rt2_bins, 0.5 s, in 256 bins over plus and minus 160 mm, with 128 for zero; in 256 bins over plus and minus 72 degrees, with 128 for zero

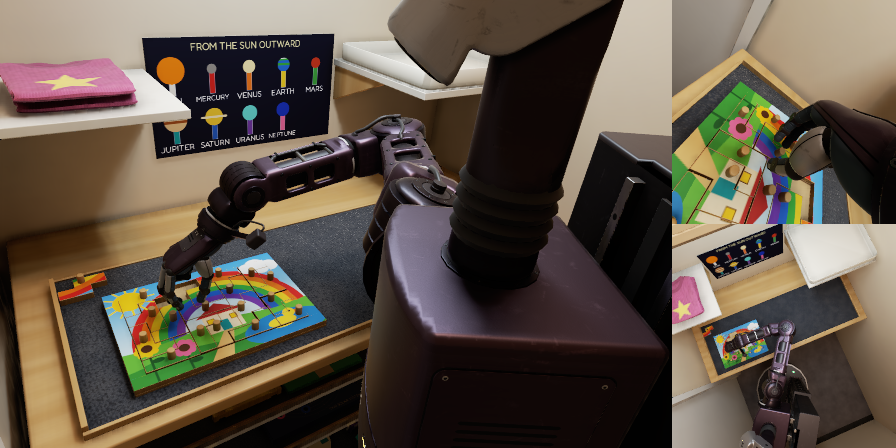R 372 -314 77, 0 0 -100, 90 44 0, 20, tips 12 23 105, 20 56 105, 6 56 106, -8 34 55, -18 32 50. Base. Camera 171 289 572, -3 -87 -49, -100 -1 7

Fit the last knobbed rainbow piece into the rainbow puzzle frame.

0 128 128 128 128 128 128 191 128 128 128 128 128 128 128 128 128 128 128 128 128 128 128 127 128 131
